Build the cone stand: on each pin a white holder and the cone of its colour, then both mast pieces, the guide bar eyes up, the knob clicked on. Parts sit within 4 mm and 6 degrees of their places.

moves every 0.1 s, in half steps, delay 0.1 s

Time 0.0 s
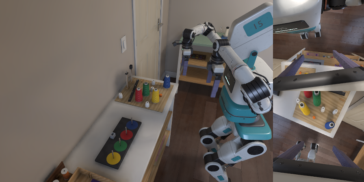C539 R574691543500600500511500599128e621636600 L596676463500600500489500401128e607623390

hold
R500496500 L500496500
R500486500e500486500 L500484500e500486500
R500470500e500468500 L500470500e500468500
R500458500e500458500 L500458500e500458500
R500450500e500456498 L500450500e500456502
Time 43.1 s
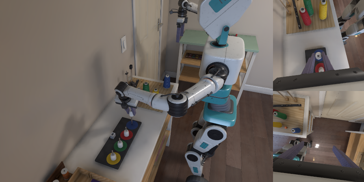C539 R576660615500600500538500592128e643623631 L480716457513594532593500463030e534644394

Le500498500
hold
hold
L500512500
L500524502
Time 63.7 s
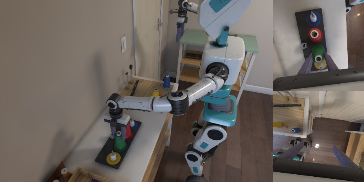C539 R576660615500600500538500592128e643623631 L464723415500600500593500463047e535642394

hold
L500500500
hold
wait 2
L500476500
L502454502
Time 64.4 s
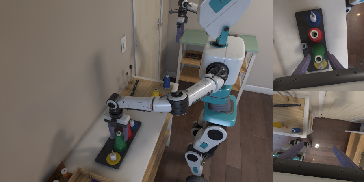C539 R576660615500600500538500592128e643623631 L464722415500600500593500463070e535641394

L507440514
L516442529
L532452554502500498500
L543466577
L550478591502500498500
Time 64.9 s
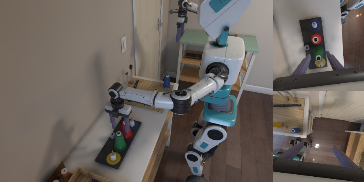C539 R576660615500600500538500592128e643623631 L469708424500600501593500464070e537638392

L555486594504500498500e498488504
L555492594e495486508
L555496594504500498500e489492513
L555498596506500498500e483492519
L555498594e482490523
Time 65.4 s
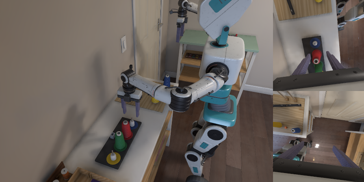C539 R576660615500600500538500593128e643623631 L482705447501600502593500464070e536636394

L553496595504500498500e478486530
L553496595504500498500e474488536
L555498594506500498500e475484540
L555498594
L555496594504500498500
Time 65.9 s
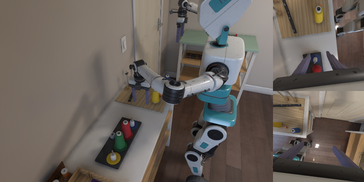C539 R576660615500600500538500592128e643623631 L499704476502600506593500464070e528631405

L555498594504500498500
L553498595506500498500
L555498594
L555498594504500500500e477482576
L555498594504500500500e481480579
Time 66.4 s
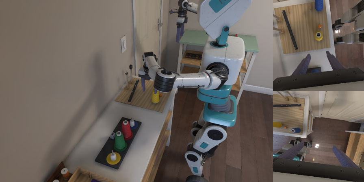C539 R576660615500600500538500592128e643623631 L514704502504600509593500464070e520627424

L553496595504500498500e486484581
L553496595506500498500
L553498595
L555498594504500500500
L555498594504500498500
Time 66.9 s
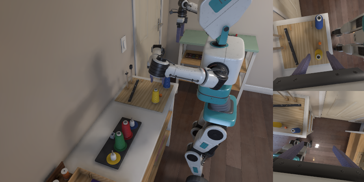C539 R576660615500600500538500592128e643623631 L527703525504599511593500464070e518625443

L555496594506500498500
L553496595e518494589
L553498593504500500500
L550504589504500500500
L546512579
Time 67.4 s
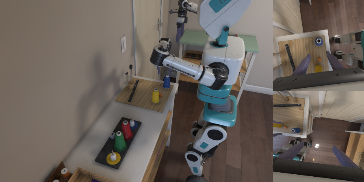C539 R576660615500600500538500592128e643623631 L543702553506599514593500464070e523625474

L530524554504500500500
L516532527
L503522508
hold
L500500500
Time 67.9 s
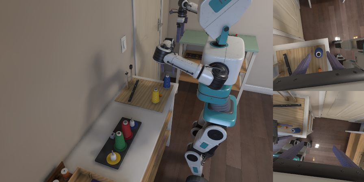C539 R576660615500600500538500592128e643623631 L549708563506599516593500464070e526628481

hold
L500502500
L498518498
L500536498
L500552498
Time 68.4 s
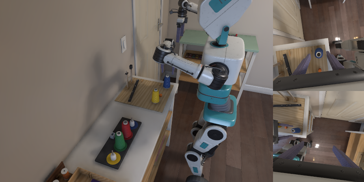C539 R576660615500600500538500592128e643623631 L549711563506599516593500464070e525630481

L500560498
L500556498
L500544500
L500524500
hold
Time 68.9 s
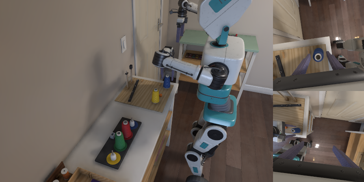C539 R576660615500600500538500592128e643623631 L549724563506599516593500464070e525637483

hold
L498500500500500500473
hold
L500500500
hold
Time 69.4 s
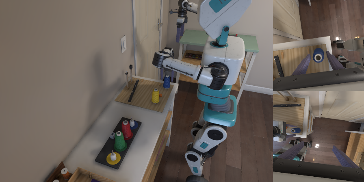C539 R576660615500600500538500592128e643623631 L549725563506599516593500464060e525637483

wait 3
L500498500500500500496
hold
hold
L500500500
L500496500502500500504
L498480496
L491460489
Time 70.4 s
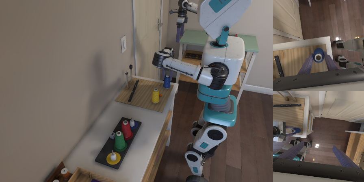C539 R576660615500600500538500592128e643623631 L549723563506598517593500464046e524636482

L480444469
L468434450
L462430438e483456431
L457432433
L457434433
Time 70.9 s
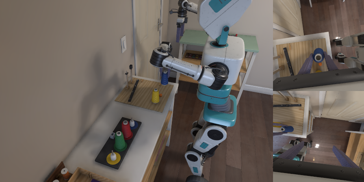C539 R576660615500600500538500592128e643623631 L540705549506598517593501464046e520625465

L457434433
L455436431
L453444429
L451462423
L446482418
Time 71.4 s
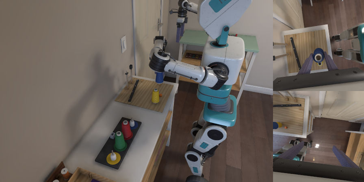C539 R576660615500600500538500592128e643623631 L527690530506598517593500464046e519621443

L444494414e506508417
L444498412498500500500e511510421
L444502414e513514425
L444504414e517516427
L444508414
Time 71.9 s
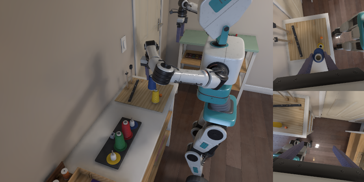C539 R576660615500600500538500592128e643623631 L514690509506598517593500464046e521624425

L444510412
L444512414
L444512414
L444510414
L444510414e523510460
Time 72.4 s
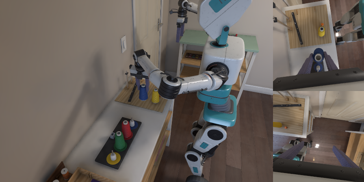C539 R576660615500600500538500592128e643623631 L497693482506598517593500464046e528632405

L444512414
L444512416
L448518419
L453524429
L469530452
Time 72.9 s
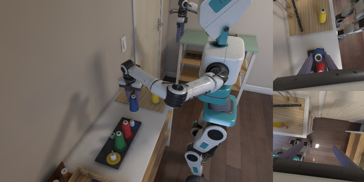C539 R576660615500600500538500592128e643623631 L482697460507598517593500464046e533636397

L484532477
L495522492
hold
hold
hold
hold
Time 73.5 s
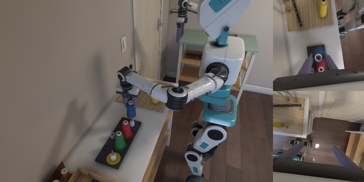C539 R576660615500600500538500592128e643623631 L480702457506598516593500464046e533637397

L500512500
L500528500498500498500
L500544500
L498552500
L500558500
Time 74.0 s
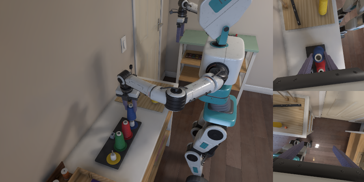C539 R576660615500600500538500592128e643623631 L480711457507599515593499464046e532640397

L500560500e500508500
L500552500e498506502
L500536500
L500520500
hold
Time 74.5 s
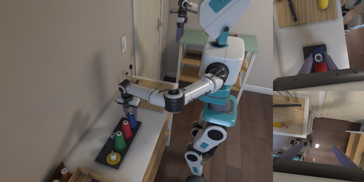C539 R576660615500600500538500592128e643623631 L480723457507599516593499464046e531642398

hold
L502500500500500500523
hold
hold
hold
hold
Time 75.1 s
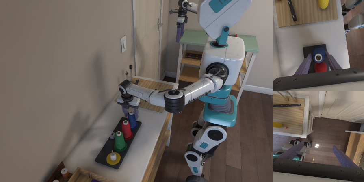C539 R576660615500600500538500592128e643623631 L480723457507599516593499464069e531642398

hold
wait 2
L500478500
L500454502
L507440512500498500500
L518440525498494500500
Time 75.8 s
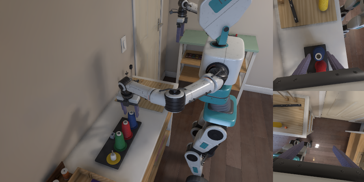C539 R576660615500600500538500592128e643623631 L481714458507599516594499465069e532640397

L534456550496488502500
L549474573494482502500
L558486586494480502500
L560488590494478500500e475474542
L560490588494478500500
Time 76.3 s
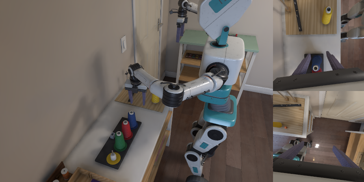C539 R576660615500600500538500592128e643623631 L494707477502599511598500480069e528635404

L560490588492478501500
L560488588494478500500
L562488588494478500500
L562490588494478500500e474474588
L560490588494478498500e480470594
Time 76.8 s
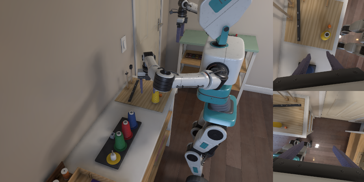C539 R576660615500600500538500592128e643623631 L509704499500600505600500498069e521630419

L558496584494478498500
L553504575496480498500
L536520552498488500500
L518530527500494500500
L507522508
